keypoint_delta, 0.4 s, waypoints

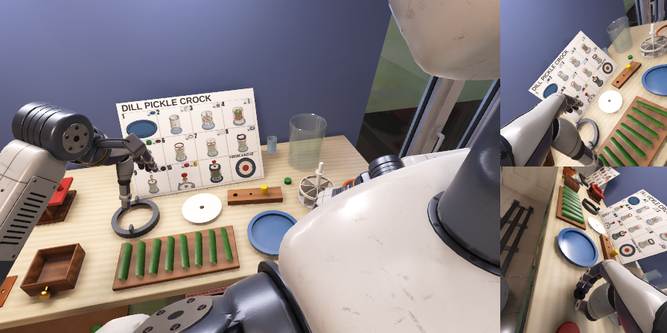R 194 596 472, 0 100 0, -95 0 33, 16, tips 15 30 124, 24 61 126, 7 59 125, -10 42 57, -22 42 51. L -243 388 423, 0 100 0, -16 0 -99, 96, tips 15 12 123, 21 -106 124, 4 -106 125, -13 -107 122, -28 -104 102. Base. Camera 621, -1 63 78, 100 2 0

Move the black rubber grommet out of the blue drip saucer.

R500509500487500505515500495t501512497i499493498m500495498r499501499l500500500 L500500500 B500500500
